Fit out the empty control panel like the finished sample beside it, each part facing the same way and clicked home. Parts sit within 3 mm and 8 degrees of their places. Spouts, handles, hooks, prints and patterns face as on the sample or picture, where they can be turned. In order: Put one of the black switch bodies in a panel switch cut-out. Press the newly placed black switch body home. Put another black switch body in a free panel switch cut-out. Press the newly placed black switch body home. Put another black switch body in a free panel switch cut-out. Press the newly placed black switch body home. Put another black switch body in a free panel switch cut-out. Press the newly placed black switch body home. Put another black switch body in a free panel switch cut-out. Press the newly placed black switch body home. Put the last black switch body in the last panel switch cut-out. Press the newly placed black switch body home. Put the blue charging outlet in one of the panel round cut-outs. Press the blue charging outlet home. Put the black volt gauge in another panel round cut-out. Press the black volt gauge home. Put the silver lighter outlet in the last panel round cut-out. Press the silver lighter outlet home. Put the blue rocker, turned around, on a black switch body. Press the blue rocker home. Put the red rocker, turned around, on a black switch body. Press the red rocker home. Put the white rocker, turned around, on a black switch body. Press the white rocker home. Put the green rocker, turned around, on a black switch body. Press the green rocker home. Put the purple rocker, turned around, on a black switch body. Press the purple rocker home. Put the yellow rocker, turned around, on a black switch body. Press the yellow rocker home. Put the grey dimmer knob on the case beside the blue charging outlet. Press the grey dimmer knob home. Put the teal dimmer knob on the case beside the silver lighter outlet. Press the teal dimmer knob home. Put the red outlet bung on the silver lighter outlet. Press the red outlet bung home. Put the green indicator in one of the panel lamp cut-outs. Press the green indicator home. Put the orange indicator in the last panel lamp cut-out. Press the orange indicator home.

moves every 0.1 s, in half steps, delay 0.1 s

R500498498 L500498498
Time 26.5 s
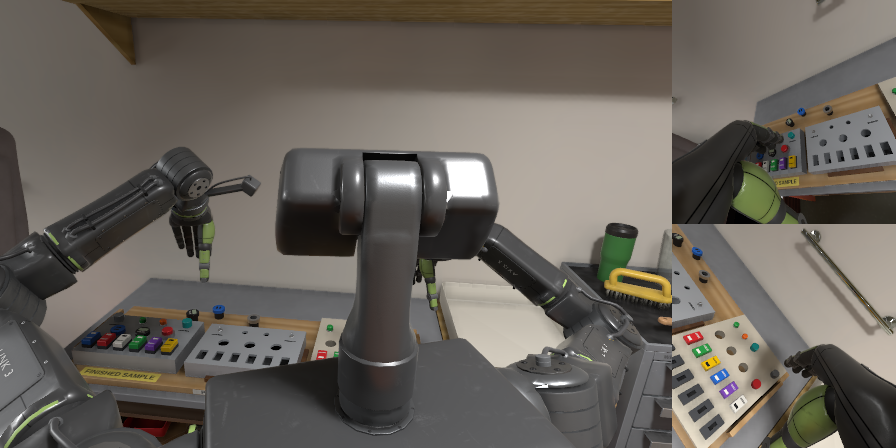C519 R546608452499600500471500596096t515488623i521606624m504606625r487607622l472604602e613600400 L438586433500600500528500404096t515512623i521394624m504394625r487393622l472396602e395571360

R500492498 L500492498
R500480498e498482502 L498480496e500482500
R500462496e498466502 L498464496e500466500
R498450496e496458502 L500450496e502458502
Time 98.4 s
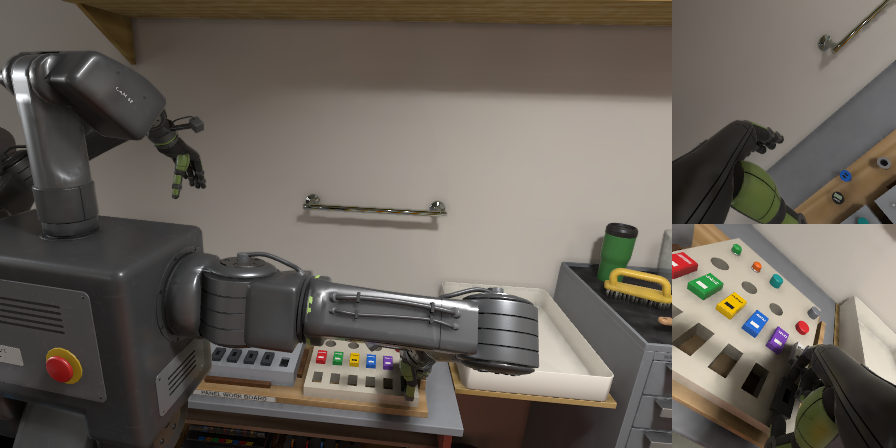C519 R542664445499600501509499600028t516517607i516577607m506544574r490540566l479539560e549573358 L407567505500600500478500402096t515512623i521394624m504394625r487393622l472396602e335553462

hold
Ri501495500
Rt499499500i500499500
Rt499502499i500497499m500500499r500500499l500501499
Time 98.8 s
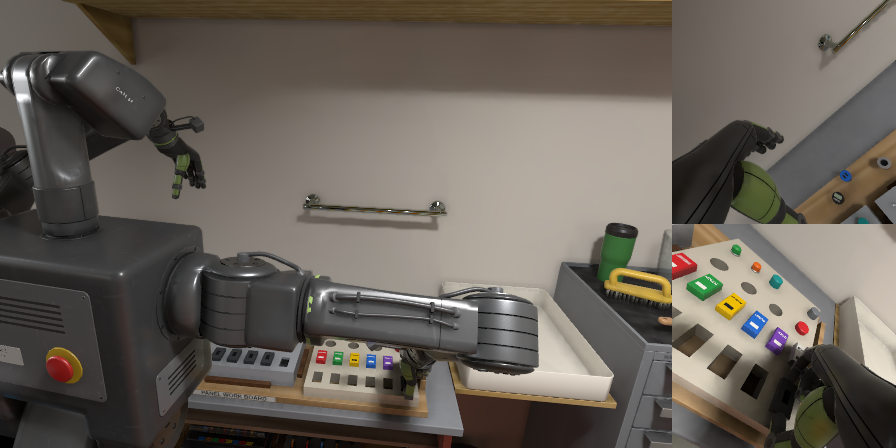C519 R542664446499600501509499600024t517520607i516574608m506544574r490540566l479539560e549573358 L407567505500600500478500402096t515512623i521394624m504394625r487393622l472396602e335553462

Rt500505498i501494498m500500497r500500497l500500497
Rt501506498i501493498l501500497
Rt501506499i501492498m500500497r500500497l501500497
Rt501506499m500500497r500500497l501501497
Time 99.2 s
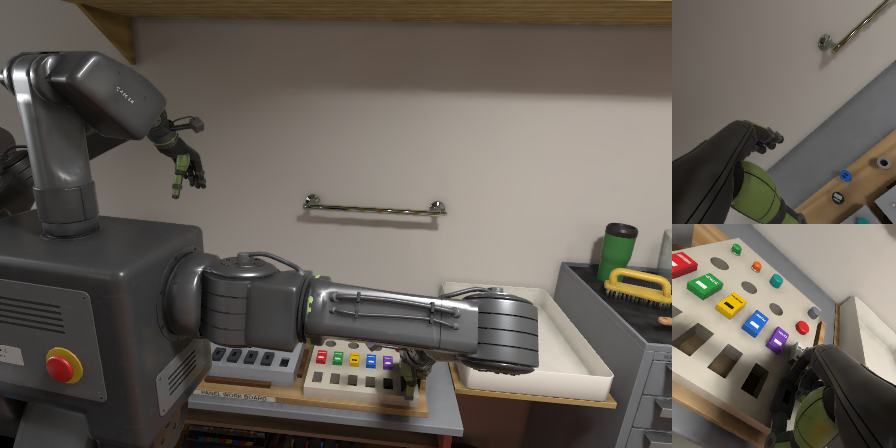C519 R542665446499600501509499600023t516521606i517573607m506544571r490540563l479539557e549573358 L407567505500600500478500402096t515512623i521394624m504394625r487393622l472396602e335553462

Rm500500497
Rm500500497r500500497l500500498
R498496498m500500497l500500498
R498488498m500500497r500501497l500500498
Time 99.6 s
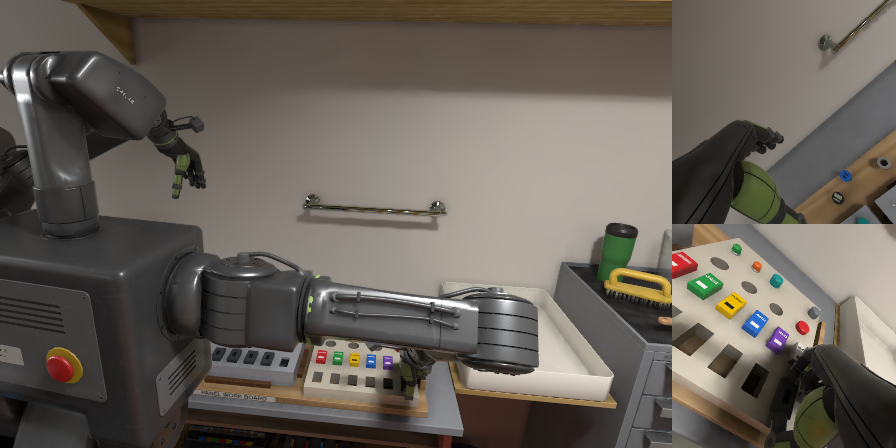C519 R542664446499600501509499600023t517521606i517573607m506544567r490540560l479540554e549573358 L407567505500600500478500402096t515512623i521394624m504394625r487393622l472396602e335553462

R498476498
R498462498m500500497r500501498l500501498
R494452499
R478452502
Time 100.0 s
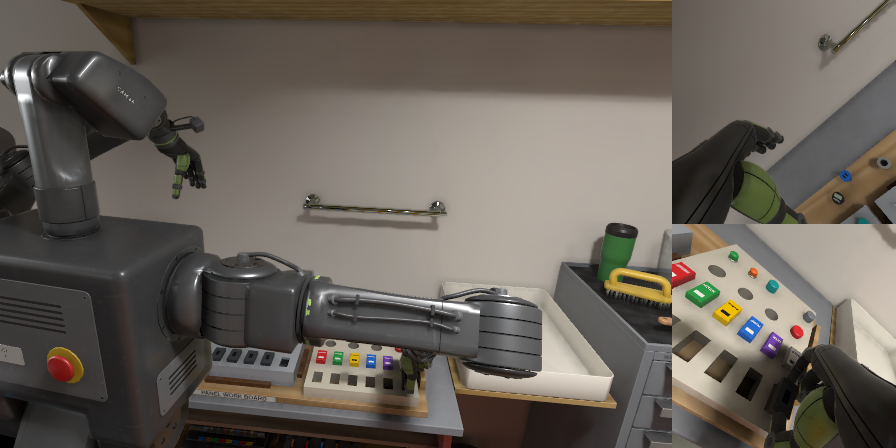C519 R542659445499600501509499600023t517521607i517573607m506544564r490541557l479540552e549572356 L407567505500600500478500402096t515512623i521394624m504394625r487393622l472396602e335553462

R456456508t500507498m500501499r499501499l500501499
R425470514
R399482521
R385492522e509504559
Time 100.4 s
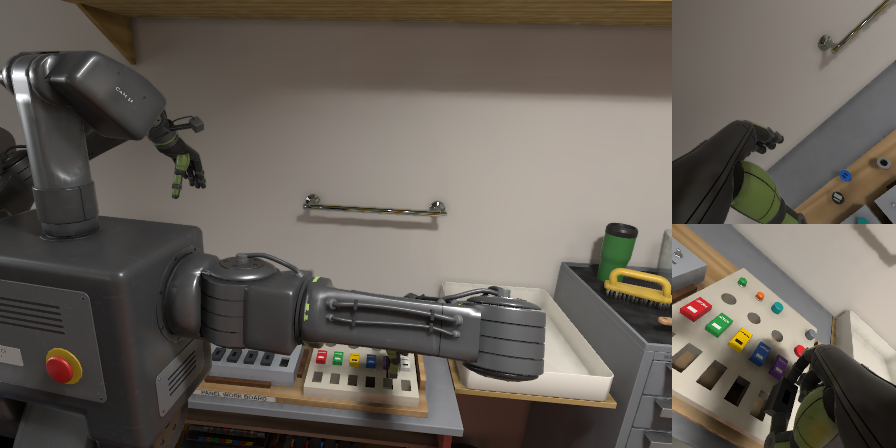C519 R530652447499600501509499600023t517521607i517573607m506545563r490542556l478542551e549572354 L407567505500600500478500402096t515512623i521394624m504394625r487393622l472396602e335553462

R383496522e505504578
R383498522
R383500522
R381498520
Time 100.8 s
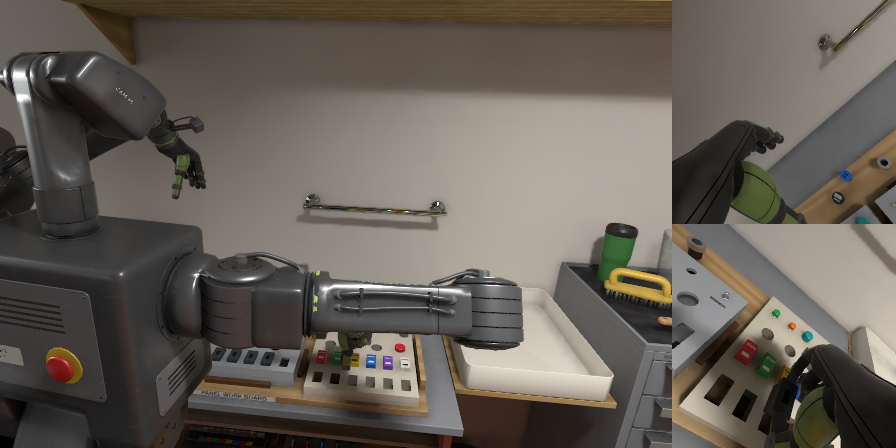C519 R504651452499600500509500600023t517521607i517573607m506545562r490542556l478542551e549573370 L407567505500600500478500402096t515512623i521394624m504394625r487393622l472396602e335553462

R383498520e476518614
R389498519
R399498519
R425502512500498500500
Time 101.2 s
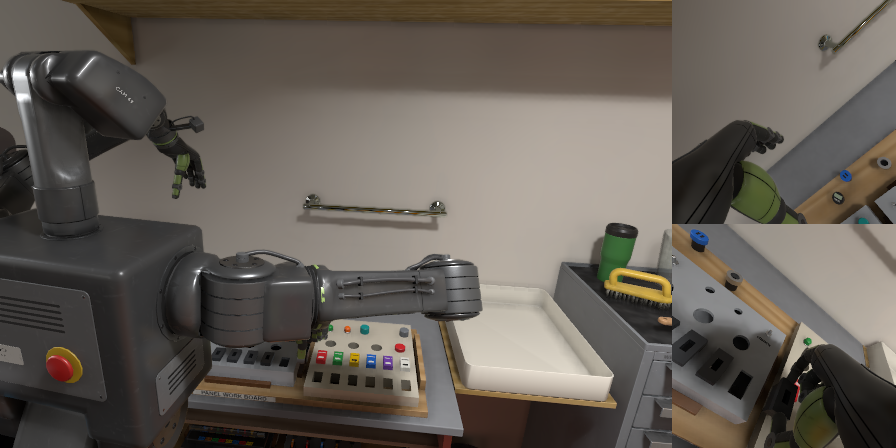C519 R480651456499600500509500600023t517521607i517573607m506545562r490542556l478542551e544577394 L407567505500600500478500402096t515512623i521394624m504394625r487393622l472396602e335553462

R452504506
R478502502
R494500499
hold
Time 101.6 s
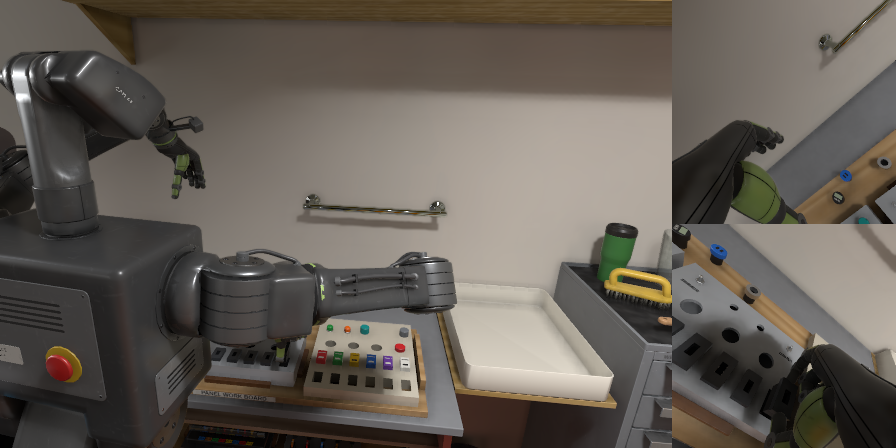C519 R471652457499600500508500600023t517521607i517573607m506545562r490542556l478542551e538581405 L407567505500600500478500402096t515512623i521394624m504394625r487393622l472396602e335553462

hold
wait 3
R502498500
hold
R500498498
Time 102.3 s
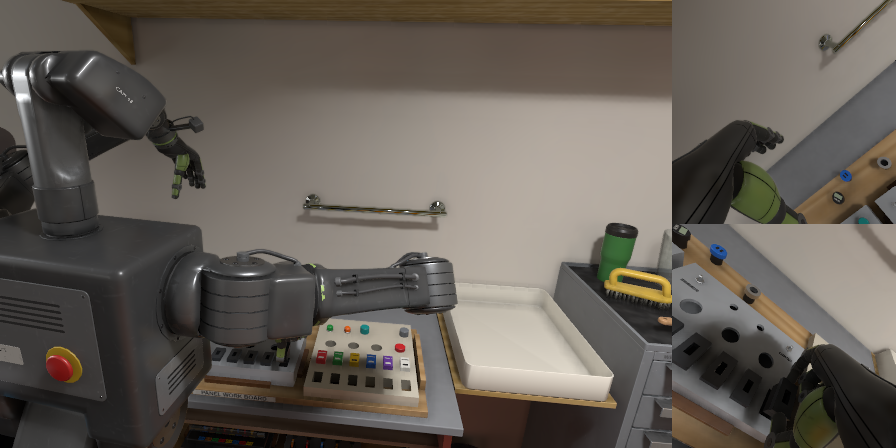C519 R471652457499600500508500600023t517521607i517573607m506545562r490542556l478542551e539581405 L407567505500600500478500402096t515512623i521394624m504394625r487393622l472396602e335553462

hold
hold
R498506498
R500512498
R500512498500498500500
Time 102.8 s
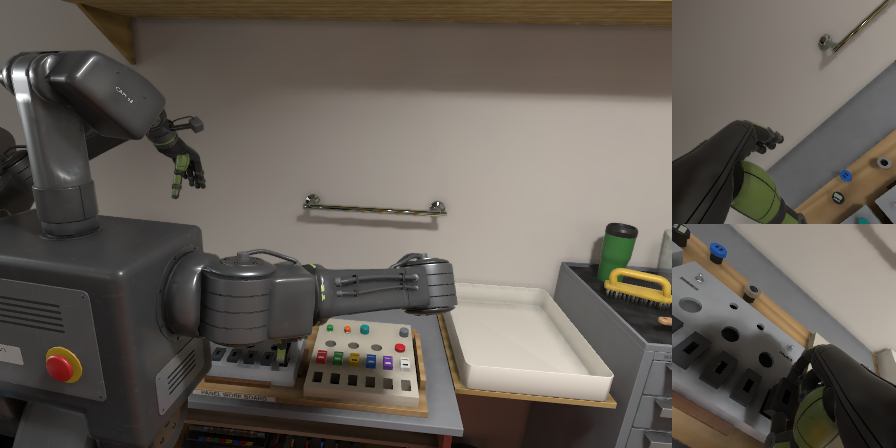C519 R471653458499600500508500600023t517521607i517573607m506545562r490542556l478542551e538581405 L407567505500600500478500402096t515512623i521394624m504394625r487393622l472396602e335553462

R498508498e497498506
R498508498
R500508500
hold
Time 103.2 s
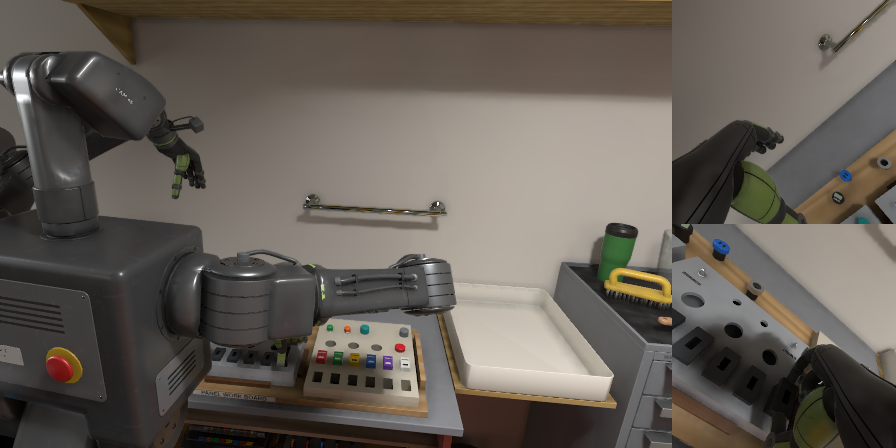C519 R471656458499600500507500600023t517521606i517573607m506545562r490542556l478542551e538582405 L407567505500600500478500402096t515512623i521394624m504394625r487393622l472396602e335553462

R500500498
hold
hold
R500508498
R500516498
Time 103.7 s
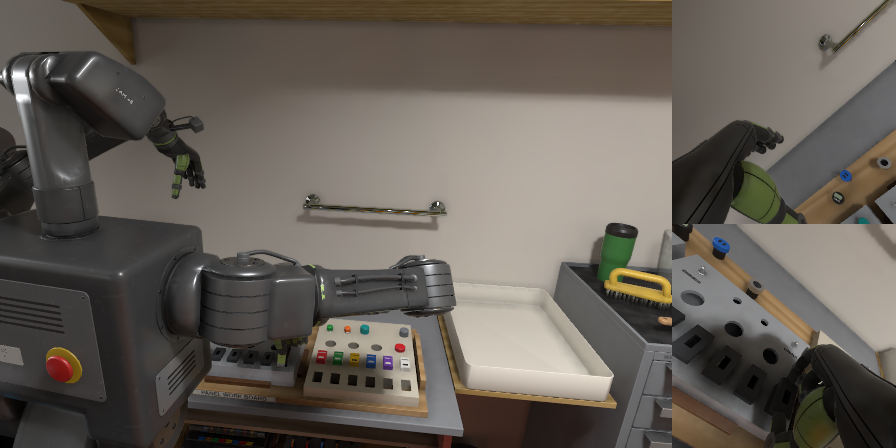C519 R471656458499600500507500600023t517521606i517573607m506545562r490542556l478542551e538582405 L407567505500600500478500402096t515512623i521394624m504394625r487393622l472396602e335553462

R500518498
R500514498
hold
R500500498
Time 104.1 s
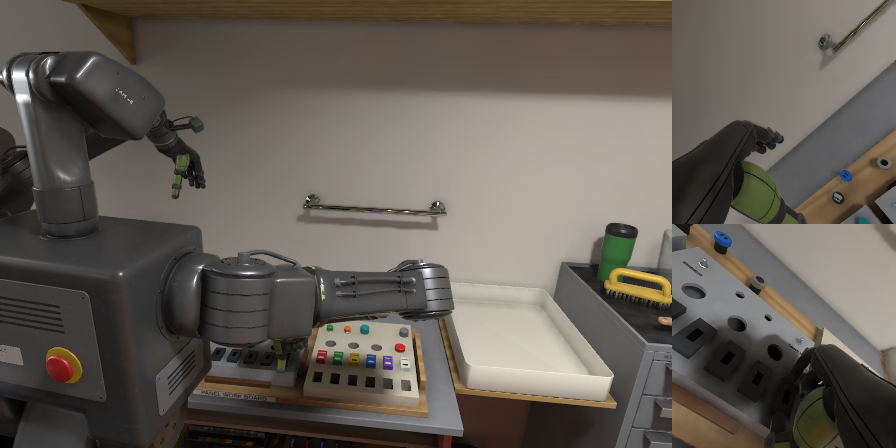C519 R471660458499600500508500600023t517521606i517573607m506545562r490542556l478542551e538585406 L407567505500600500478500402096t515512623i521394624m504394625r487393622l472396602e335553462

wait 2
Rt500504499i500496499
Rt501500500i500499500
Rt500498500i500502500
Rt499496500i500503500
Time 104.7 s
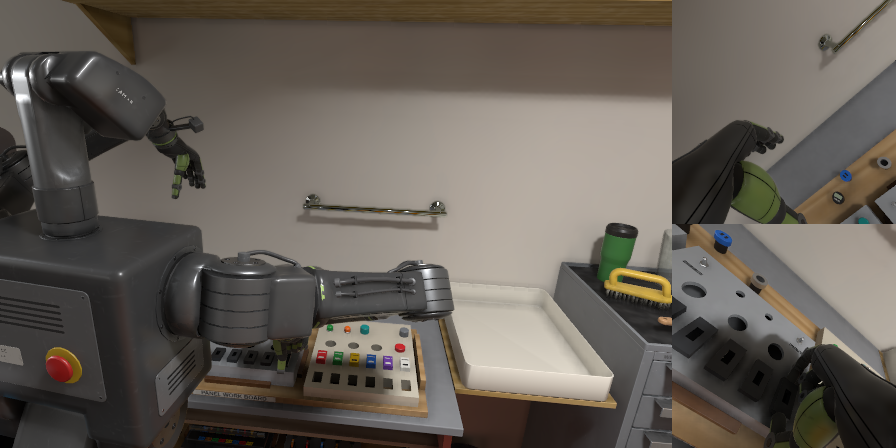C519 R471660458499600500508500600024t517520606i516573607m506545562r490542556l478542551e537585405 L407567505500600500478500402096t515512623i521394624m504394625r487393622l472396602e335553462

hold
hold
Rm500499502r500499501l500499501
Ri499501500
R498490498m500500501r500500501
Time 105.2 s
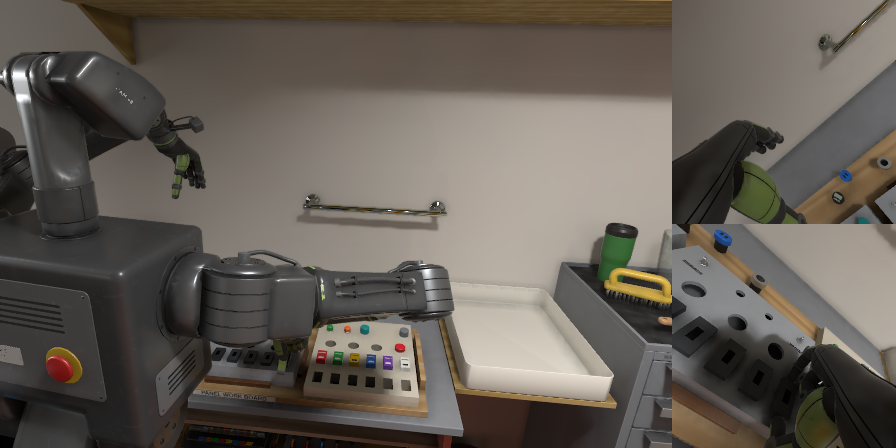C519 R471660458499600500508500600028t516517607i516576607m506544564r490541557l478541551e537585405 L407567505500600500478500402096t515512623i521394624m504394625r487393622l472396602e335553462

R498480498
R501478508m500500504r500500502l501500501
R502486526m500500506r500499506l501499505
R503494532m500500506l500500504
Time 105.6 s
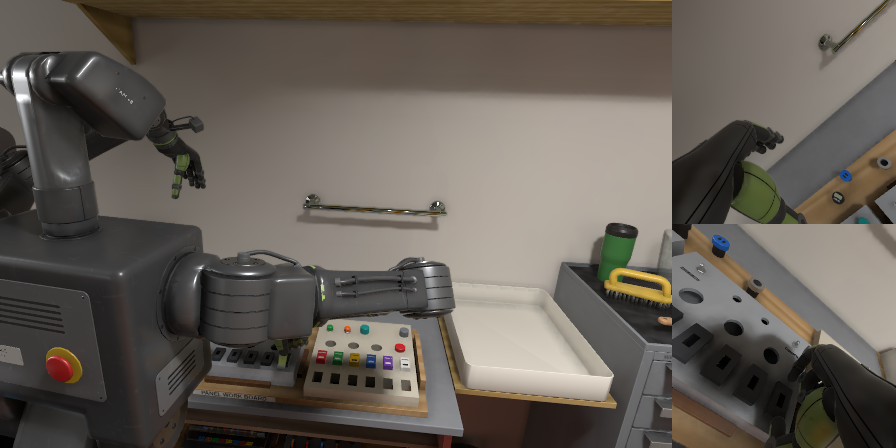C519 R471657459499600500508500600029t516517607i516577607m506544566r490541558l478541552e538583405 L407567505500600500478500402096t515512623i521394624m504394625r487393622l472396602e335553462

R502502524m500500505r500500503l500499502
R501508512m500499504r500500502l500500502
R498514502r500500502e495506506
R500518496m500500502e495504506
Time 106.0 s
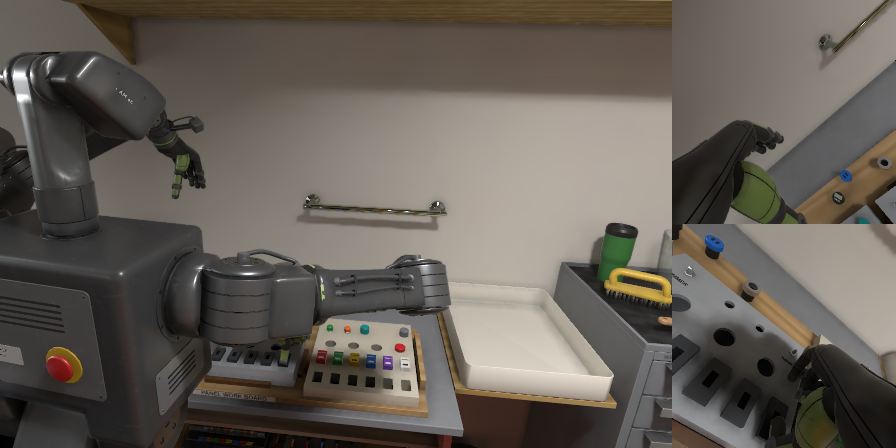C519 R472658464499600500507500600028t516517606i516577607m506543573r490540564l478540557e537583407 L407567505500600500478500402096t515512623i521394624m504394625r487393622l472396602e335553462

R502524496r500500502l501500502
R502528498
R504530498
R506532499t503498501l500499501
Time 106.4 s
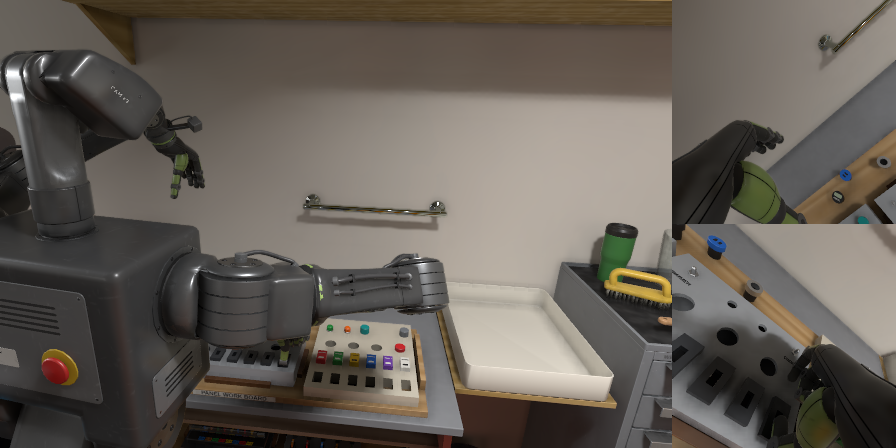C519 R471659463499600500507500600027t514519606i516577607m506544574r490540566l479540559e536583408 L407567504500600500478500402096t515512623i521394624m504394625r487393622l472396602e335553462

hold
Rt504497501
Rt504496502
hold
R504520500t505496502
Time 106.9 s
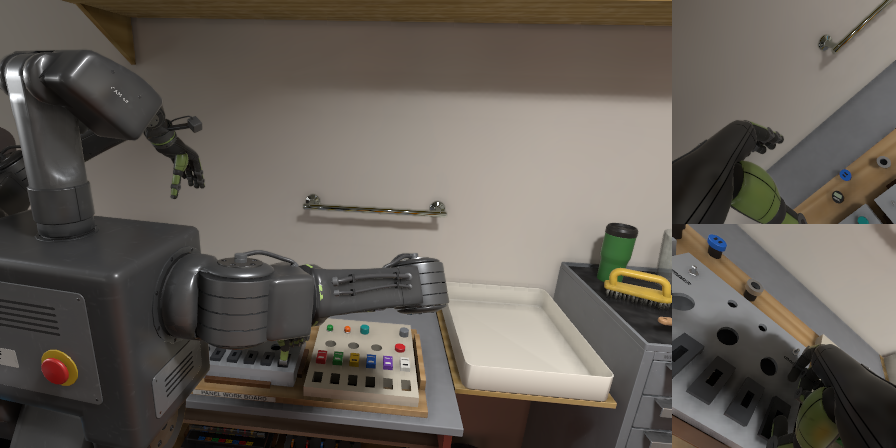C519 R471659463499600499507501600027t514518606i516577607m506544574r490540566l478539560e536583409 L407567504500600500478500402096t515512623i521394624m504394625r487393622l472396602e335553462

R504498498t505496502
R491486509502498500500
R470478529504494500500t502498500
R448480547504490500500t498501499
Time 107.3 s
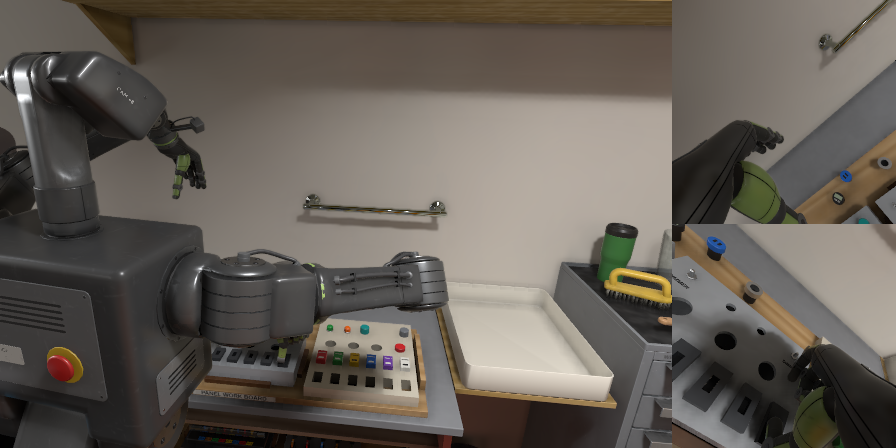C519 R470657466499600499506501600031t519515608i516577607m506544574r490540566l478539560e536582409 L407567506500600500478500402096t515512623i521394624m504394625r487393622l472396602e335553462

R431488562502484500500t497502499e449494566
R422494575502482500500e438490573
R423496581502482500500
R423496581500482500500
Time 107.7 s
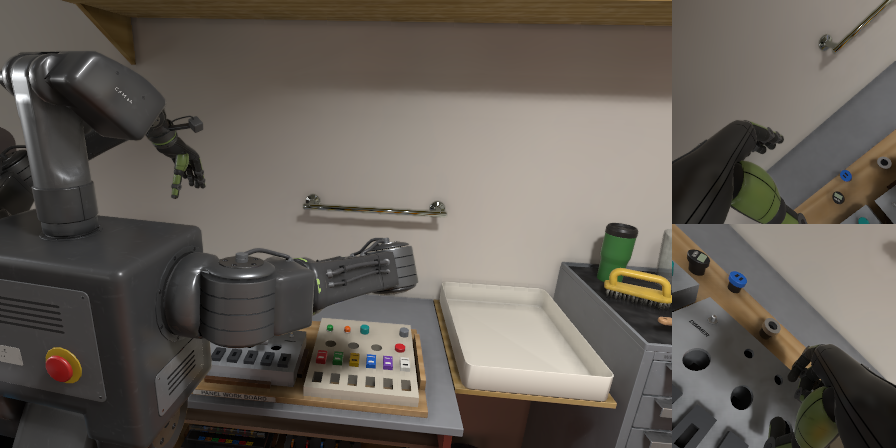C519 R455655480499600500494500600029t517516607i516577607m506544574r490540566l478539560e525581422 L407567505500600500478500402096t515512623i521394624m504394625r487393622l472396602e335553462

R422498579500480500500
R420496577502480502500
R422496577502482502500e416500547
R422498577502482500500e407498544
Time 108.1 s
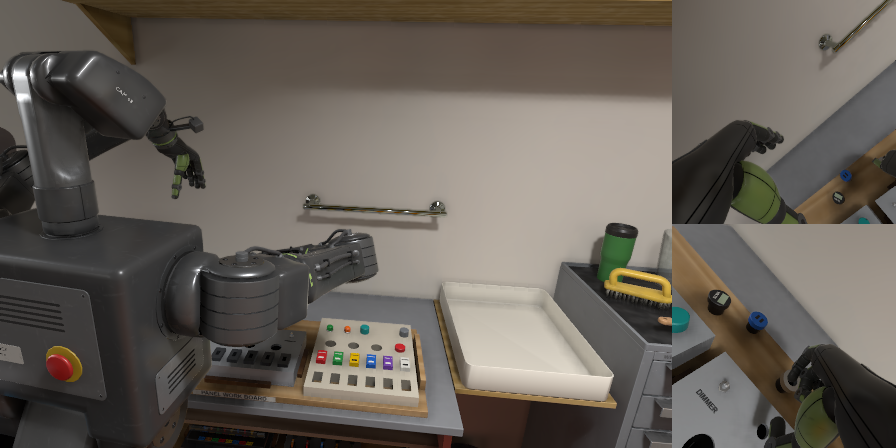C519 R437655498499600500480500598029t516517607i516577607m506544574r490540566l478539560e509582435 L407567505500600500478500402096t515512623i521394624m504394625r487393622l472396602e335553462

R424498579502482500500
R428500574502482500500
R434506570502484500500
R448516553502488500500e408548504
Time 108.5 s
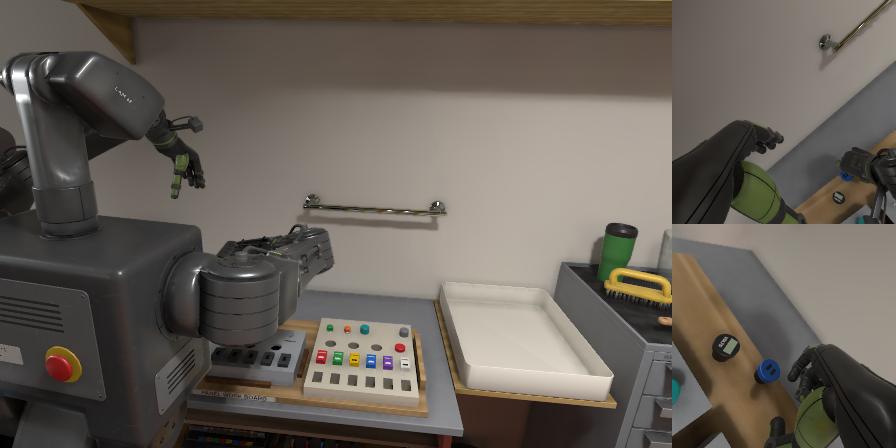C519 R420656515499600500466500594029t516517607i516577607m506544574r490540566l478539560e487583443 L407567505500600500478500402096t515512623i521394624m504394625r487393622l472396602e335553462

R470522531502492502500e435554495
R491524511e465538493
R500512502502498500500
hold
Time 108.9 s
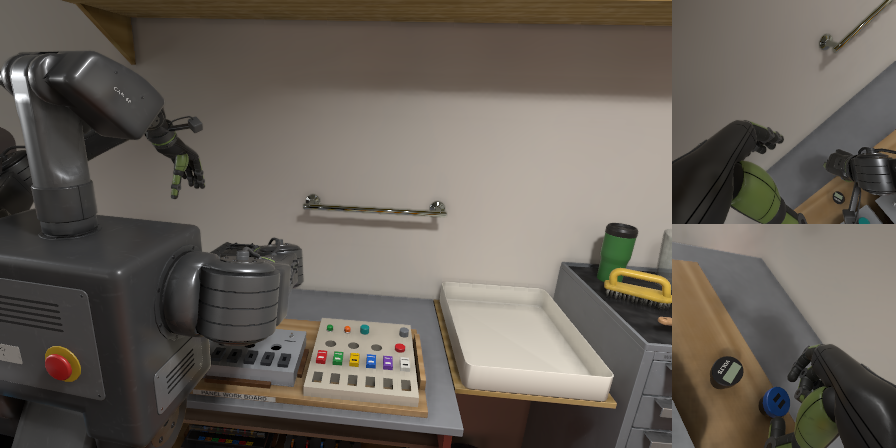C519 R413660521499600500462499592029t516517607i516577607m506544574r490540566l478539560e473591442 L407567505500600500478500402096t515512623i521394624m504394625r487393622l472396602e335553462

hold
hold
hold
hold
R504496496
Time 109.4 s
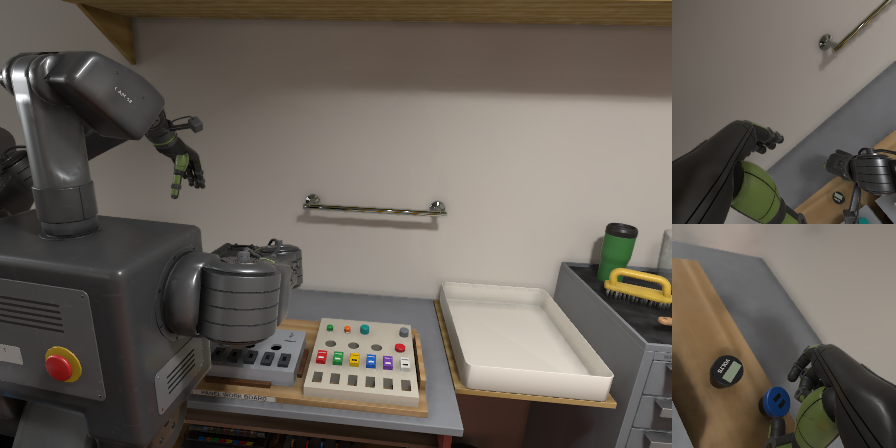C519 R413660521499600500461499592029t516517607i516577607m506544574r490540566l478539560e472592442 L407567505500600500478500402096t515512623i521394624m504394625r487393622l472396602e335553462

R506496496
R504496496
hold
hold
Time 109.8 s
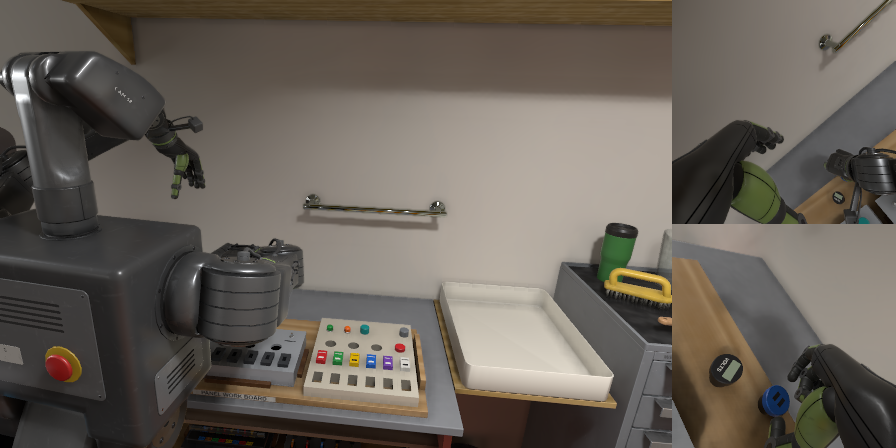C519 R414660521499600500461499592029t516517607i516577607m506544574r490540566l478539560e473592442 L407567505500600500478500402096t515512623i521394624m504394625r487393622l472396602e335553462

R502508496500502500500
R504518496
R504522496500502500500e487524493
R502516496e487524491
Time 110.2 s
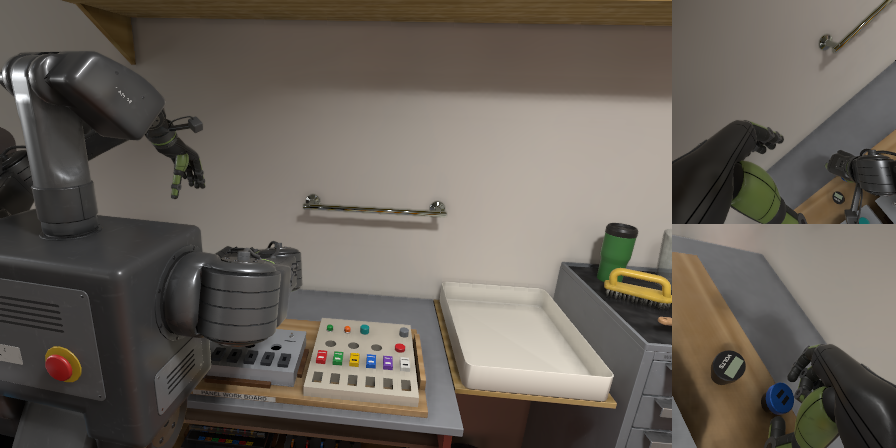C519 R414663521499600500462499593029t516517607i516577607m506544574r490540566l478539560e472593442 L407567505500600500478500402096t515512623i521394624m504394625r487393622l472396602e335553462

R502510496
hold
hold
hold
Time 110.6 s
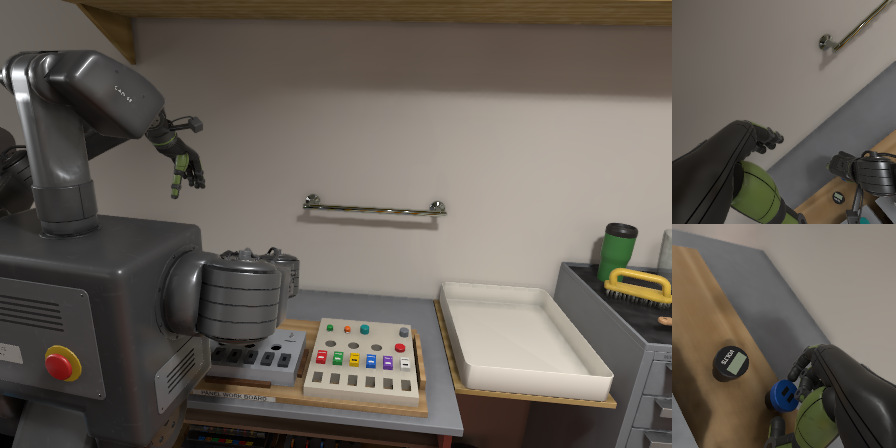C519 R414665521499600500463499593029t516517607i516577607m506544574r490540566l478539560e471596441 L407567505500600500478500402096t515512623i521394624m504394625r487393622l472396602e335552462

hold
R502496496
Rt500505499i500495500
hold
Rt500505500i500495500
Ri501495500
Ri501495500
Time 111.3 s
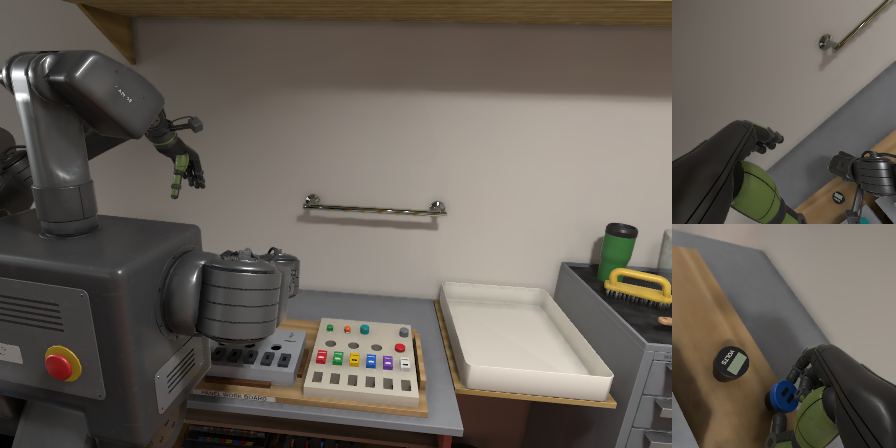C519 R414665521499600500463499593022t516521606i517572607m506544574r490540566l478539560e471596441 L407567505500600500478500402096t515512623i521394624m504394625r487393622l472396602e335552462

Rt500497500i500499500
Rt500500499i500499499m500500499r500500499l501500499
Rt500504498i500496498m500500497r500500497l501501497
Rt501506499i501494498
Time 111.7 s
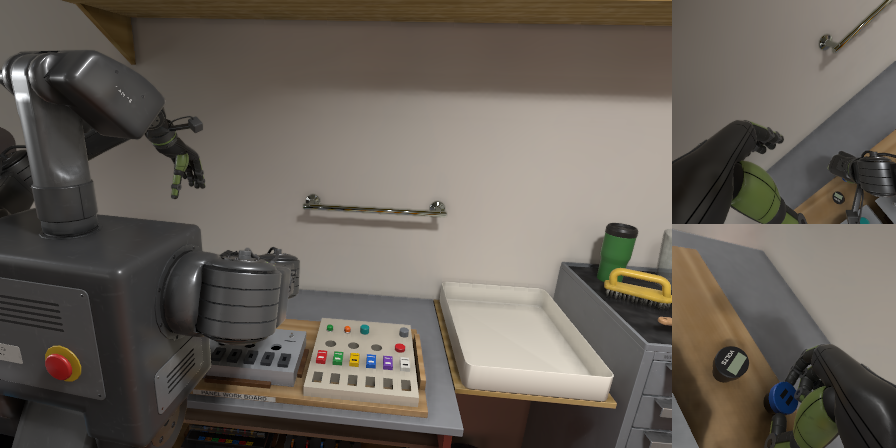C519 R414665521499600500463499593022t516520606i517569607m506544574r490540566l478539559e471596441 L407567505500600500478500402096t515512623i521394624m504394625r487393622l472396602e335552462

Rm500500497r500500497l501500497
Rt500506499i501492498m500500497r500500497l501500498
Rt500507498m500500497l500500498
Rm500500497r500500497l500500498
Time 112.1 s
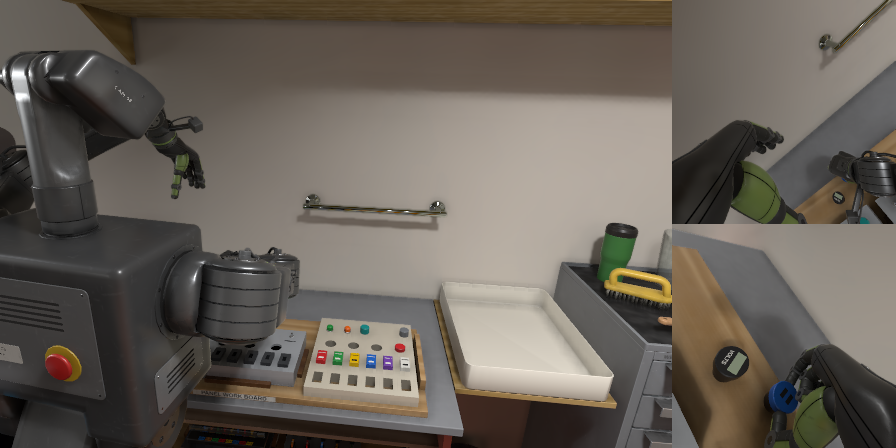C519 R414665521499600500463499593018t517523606i517568607m506544570r490540562l479539556e471596441 L407567505500600500478500402096t515512623i521394624m504394625r487393622l472396602e335552462

Rm500500497l500500498
Rm500500497r500501497l500501498
hold
R502494498m500500497r500501498l500501498
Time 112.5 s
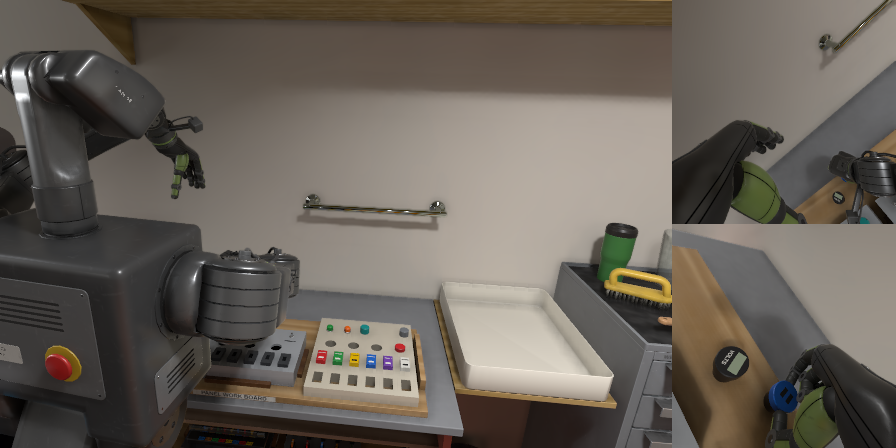C519 R414665521499600500463499593018t517524606i517568608m506544566r490540559l479540553e471596441 L407567505500600500478500402096t515512623i521394624m504394625r487393622l472396602e335552462

R502490498
R500484496
R501470494500498500500m500501499r500501499l500501499
R503450492500496500500
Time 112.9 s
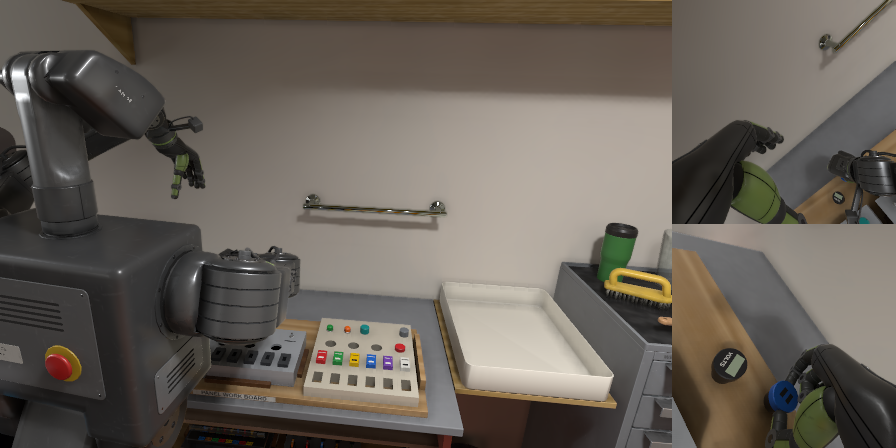C519 R414664521499600500463499593018t517524606i517569608m506544563r490541557l478541551e472595441 L407567505500600500478500402096t515512623i521394624m504394625r487393622l472396602e335552462

R508436477500482500500
R514432453500460500500r499501499
R524448432500442500500
R527474419498428500500
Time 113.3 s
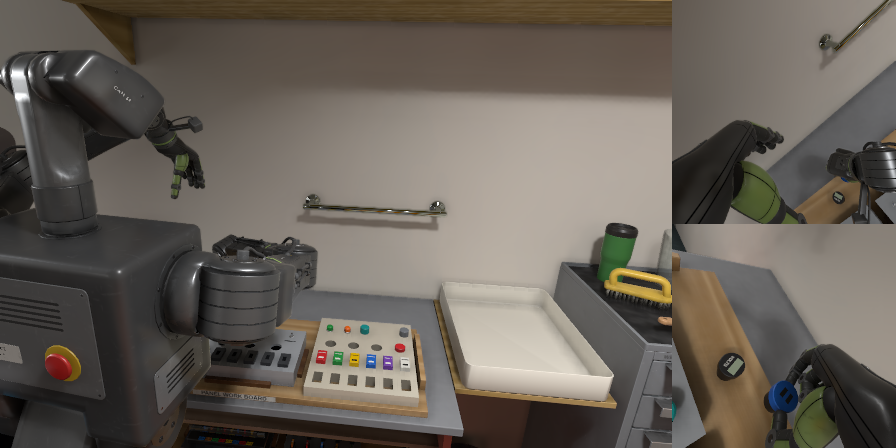C519 R415652516500600501449499586018t517524606i517569608m506545563r490542556l478542551e483590442 L407567505500600500478500402096t515512623i521394624m504394625r487393622l472396602e335552462

R527494415498424500500
R525498416498422502500e552512478
R525500414498422500500
R527498413498422500500
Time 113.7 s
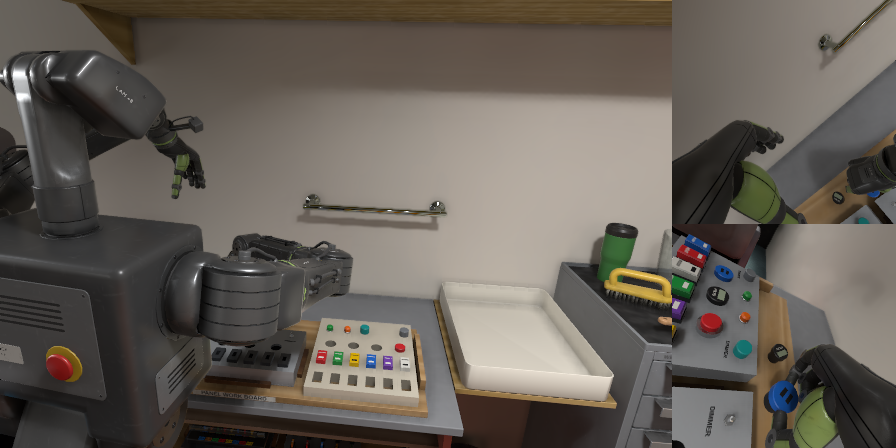C519 R421649499500600500412499547018t517524606i517569608m506545563r489543556l478542550e498591437 L407567505500600500478500402096t515512623i521394624m504394625r487393622l472396602e335553462

R525502416498426500500
R524504422498430500500
R519512436498442500500
R512520457498462500500
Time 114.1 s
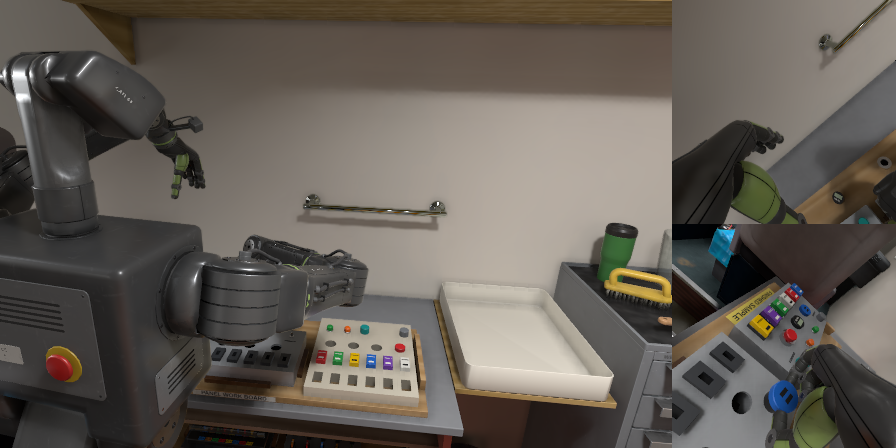C519 R427649482500600501400500493018t517524606i517569608m506545563r489543556l478542550e505594433 L407567505500600500478500402096t515512623i521394624m504394625r487393622l472396602e335553462

R506520475498480500500
hold
R500502496498498500500
hold
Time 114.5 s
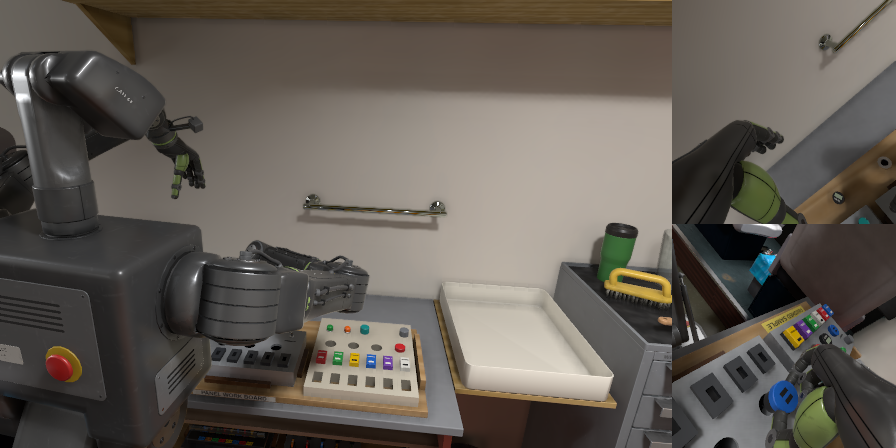C519 R429652476500600500403500475018t517524606i517569608m506545563r489543556l478542550e505597432 L407567505500600500478500402096t515512623i521394624m504394625r487393622l472396602e335553462

hold
hold
R504504498500500502500
R506508498
R504510498
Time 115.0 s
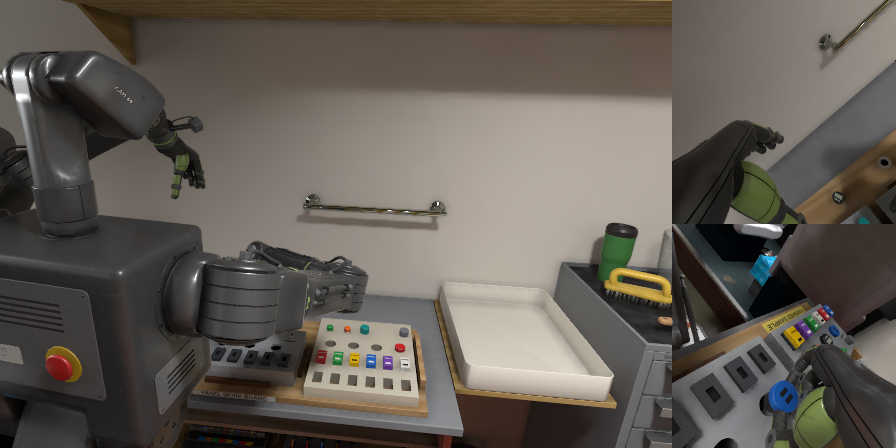C519 R429653476499600499403499474018t517524606i517569608m506545563r489543556l478542550e504597432 L407567505500600500478500402096t515512623i521394624m504394625r487393622l472396602e335553462

R502508500
R500508498
R500508498
hold
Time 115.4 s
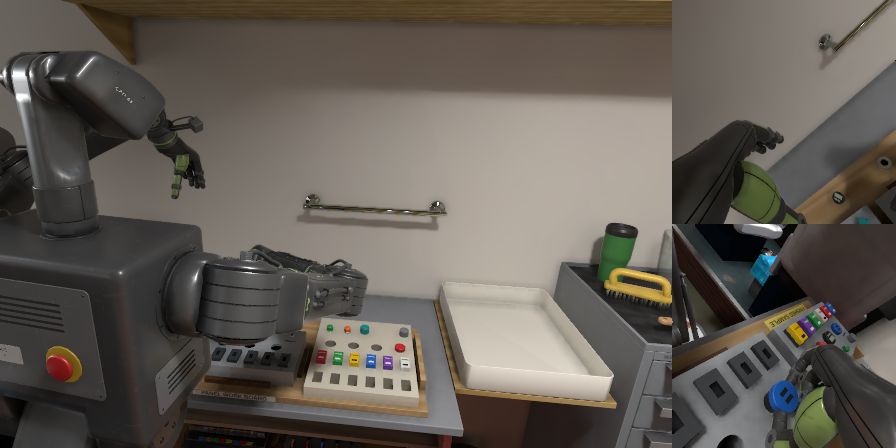C519 R429656476499600499403499475018t517524606i517569608m506545563r489543556l478542550e504599432 L407567505500600500478500402096t515512623i521394624m504394625r487393622l472396602e335553462

hold
hold
R502508498e496500502
R502516498e496504500
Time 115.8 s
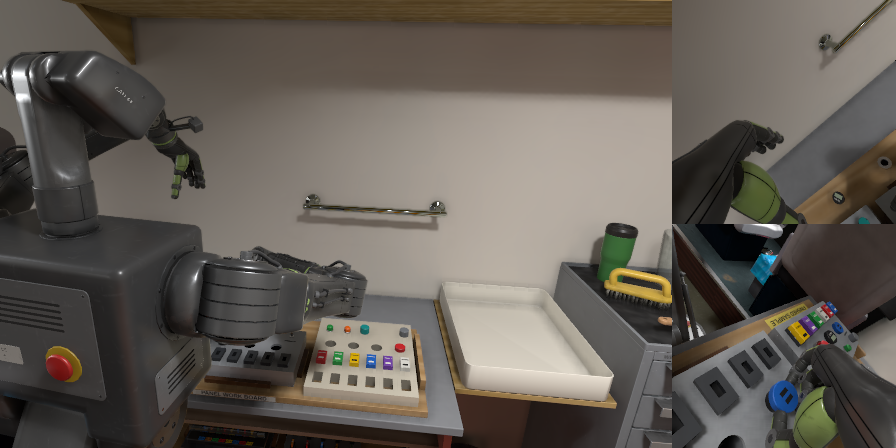C519 R429656476499600499403499475018t517524606i517569608m506545563r489543556l478542550e504599432 L407567505500600500478500402096t515512623i521394624m504394625r487393622l472396602e335553462

R500516498e494506501
R500514498
hold
R502500496
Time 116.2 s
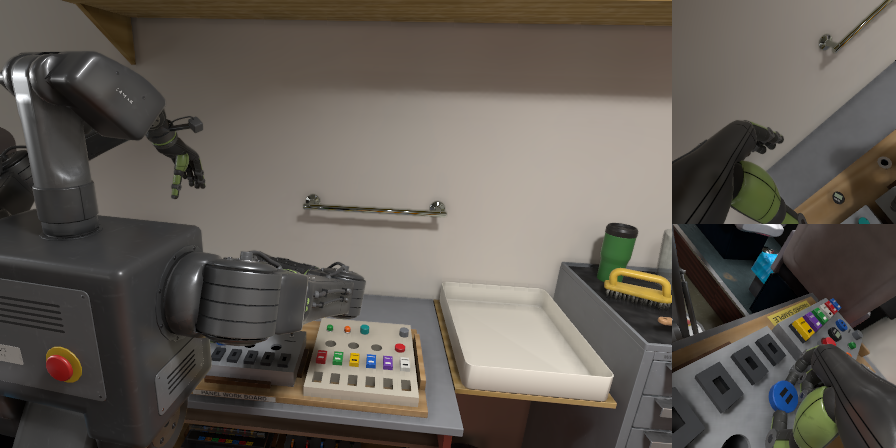C519 R429660476499600499403499475018t517524606i517569608m506545563r489543556l478542550e503600432 L407567505500600500478500402096t515512623i521394624m504394625r487393622l472396602e335553462

hold
hold
R502500498t499504499i501494498
Rt500501500i501498500
Rt500499500i500501500
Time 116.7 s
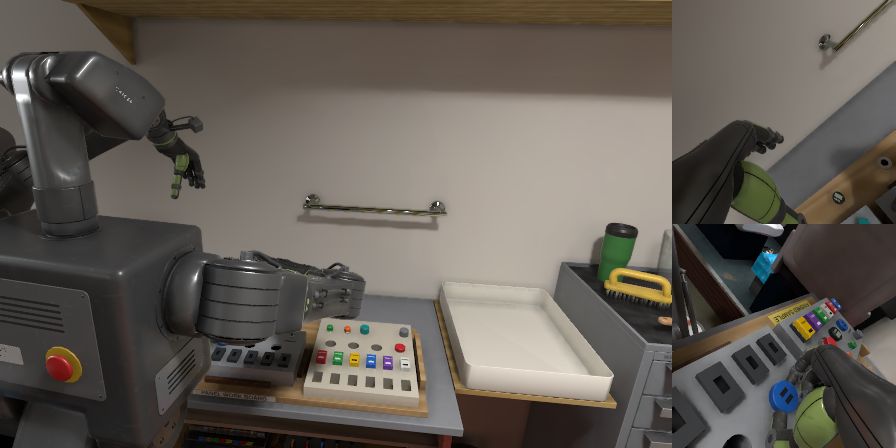C519 R429660476499600499403499475018t517524606i517569607m506545563r489543556l478542550e503600432 L407567505500600500478500402096t515512623i521394624m504394625r487393622l472396602e335553462

Rt500496500i500503500
Rt499495500i499504500
hold
Rt499497500i499503500
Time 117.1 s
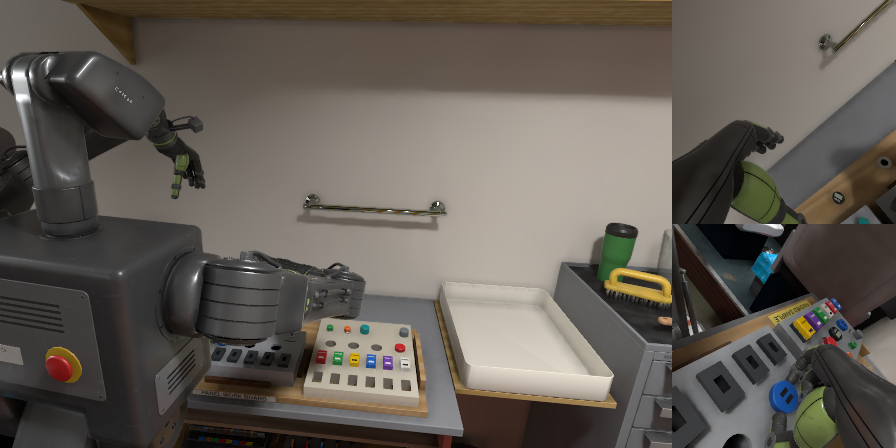C519 R429660476499600499403499475023t516521606i517571607m506545563r489543556l478542550e503600432 L407567505500600500478500402096t515512623i521394624m504394625r487393622l472396602e335553462

hold
Rt500498500i499502501
Ri500502501
R502496498
R502484498t501499501
R500472498t501501500
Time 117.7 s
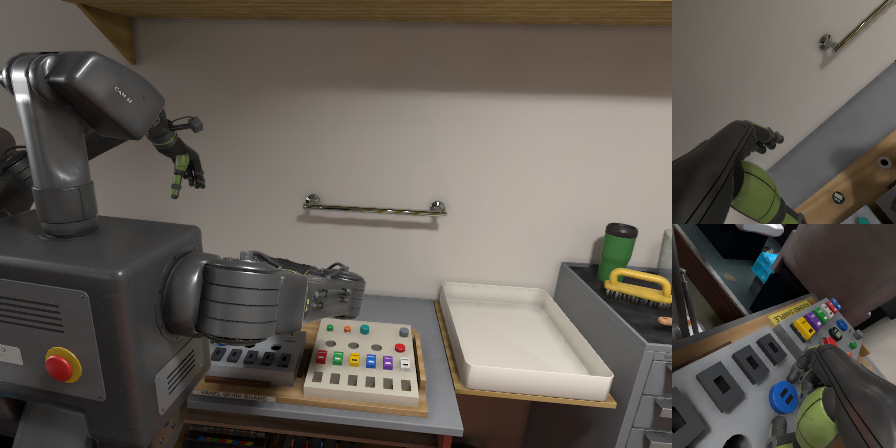C519 R429660476499600499403499475027t516518606i517574607m506545563r489543556l478542550e503600432 L407567505500600500478500402096t515512623i521394624m504394625r487393622l472396602e335553462

R500476498m500499504r500500503l500499503
Rm500499506r500499503
Rm500500506r500498507l501498506
Rm500500506r500499504l501499503
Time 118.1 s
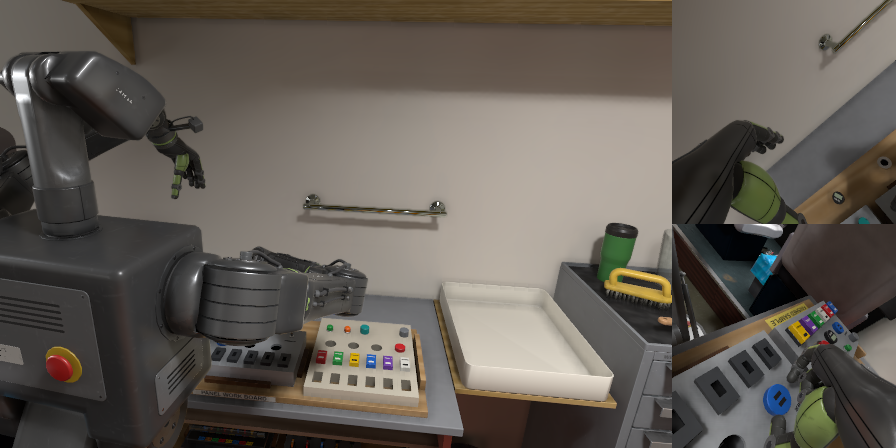C519 R429656476499600499403499475026t517518606i517575608m506544566r490542558l478541553e504598432 L407567505500600500478500402096t515512623i521394624m504394625r487393622l472396602e335553462

Rm500500505r500500504l501498503
Rm500500504r500500502l501499503
R500496498m500500502r500500502
R498496498r500500502
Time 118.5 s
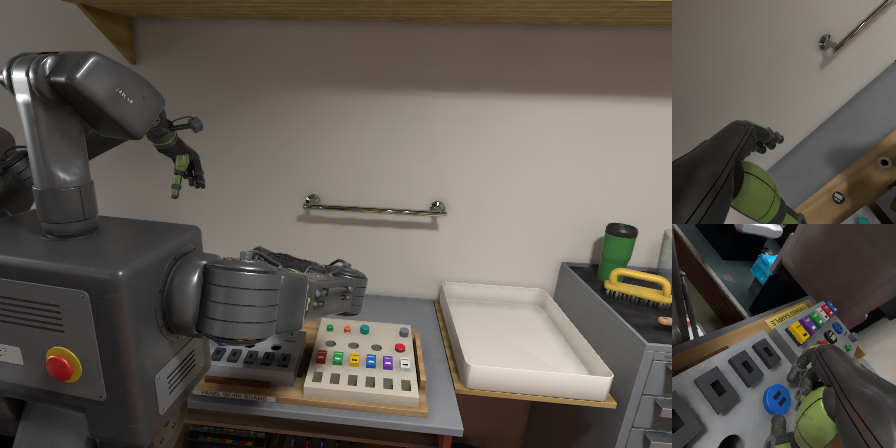C519 R429656476499600499403499475026t517518606i517575608m506544573r490541563l479539557e504598432 L407567505500600500478500402096t515512623i521394624m504394625r487393622l472396602e335553462

Rl500500501
hold
Rr500499501
hold
R494498495
R477498490
